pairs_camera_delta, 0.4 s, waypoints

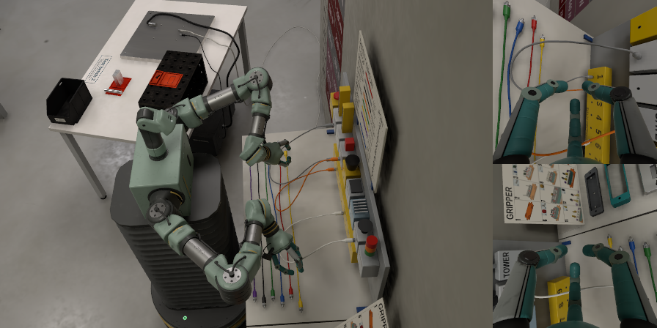R 169 348 1648, 55 82 16, -39 8 92, 28, tips 0 -22 147, 19 11 146, -19 11 147. L 160 -43 2002, 59 -3 81, 40 -86 -32, 27, tips 0 21 147, 18 -11 147, -19 -11 146. Base. Camera 2553, -11 -61 -78

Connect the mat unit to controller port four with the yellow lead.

R: position x=-11 y=+32 z=+14 rotation rx=+1.9 ry=+16.6 rz=+20.3 grip=+1 thumb thumb_x=+0 thumb_y=+0 thumb_z=+0 index index_x=+0 index_y=+0 index_z=+0 middle middle_x=+0 middle_y=+0 middle_z=+0 | L: position x=-19 y=-133 z=+107 rotation rx=-2.7 ry=-18.1 rz=-24.0 grip=+1 thumb thumb_x=+0 thumb_y=+0 thumb_z=+0 index index_x=+0 index_y=+0 index_z=+0 middle middle_x=+0 middle_y=+0 middle_z=+0 | base forward=+0 left=+0 turn_left=+0.0
